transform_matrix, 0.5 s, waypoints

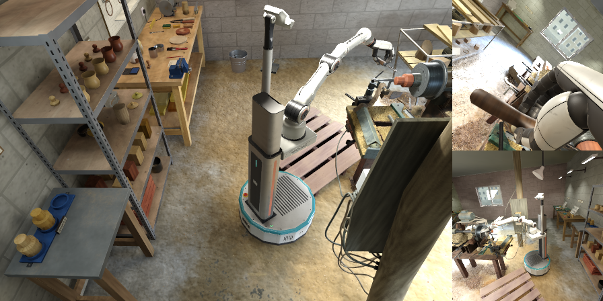R 946 65 320, 24 -23 -94, 86 -41 32, 26, tips 20 38 176, 30 85 178, 6 85 178, -18 81 173, -39 83 155. Base. Camera -965 -942 1387, 33 61 -72, 85 -53 -5
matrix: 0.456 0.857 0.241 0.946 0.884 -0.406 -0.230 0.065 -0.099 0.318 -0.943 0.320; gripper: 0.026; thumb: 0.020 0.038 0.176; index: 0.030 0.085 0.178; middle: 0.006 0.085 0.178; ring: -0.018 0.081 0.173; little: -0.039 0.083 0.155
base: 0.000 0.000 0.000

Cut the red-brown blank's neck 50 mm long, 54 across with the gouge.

matrix: 0.465 0.875 0.131 0.851 0.877 -0.437 -0.198 0.057 -0.116 0.207 -0.971 0.360; gripper: 0.011; thumb: 0.017 0.066 0.168; index: 0.030 0.074 0.174; middle: 0.006 0.073 0.172; ring: -0.017 0.076 0.171
